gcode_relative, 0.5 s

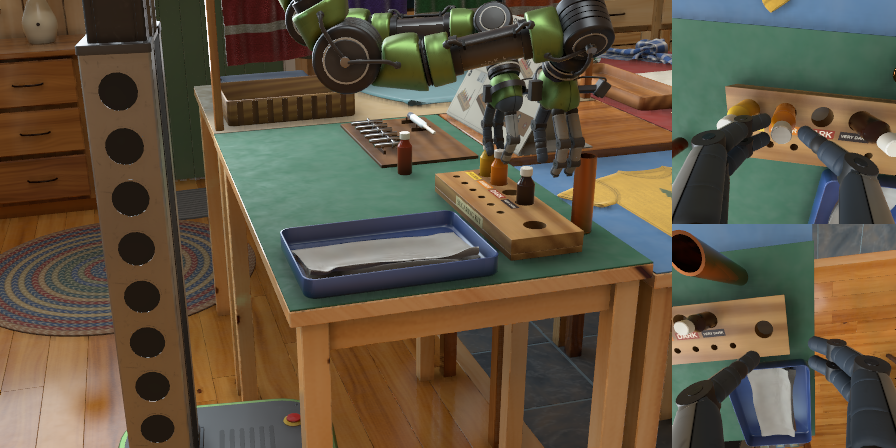R 570 -266 967, 0 0 -100, 11 -99 0, 53, tips 0 -35 145, 12 34 147, -12 34 146. L 569 2 905, -1 7 -100, 11 -99 -7, 29, tips 0 24 145, 12 -23 146, -12 -22 146. Base. Camera 74 -1561 1389, 10 93 -36, 99 -12 -3

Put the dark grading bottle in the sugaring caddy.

T1 G91 G1 X0.0 Y0.0 Z0.0 A0.0 B0.0 C0.0 S53.3
T2 G91 G1 X-32.4 Y31.2 Z35.6 A0.0 B0.0 C0.0 S42.2
T2 M100 (thumb) 0.0 5.6 0.1
T2 M100 (index) 0.0 -5.4 0.1
T2 M100 (middle) 0.0 -5.4 0.1
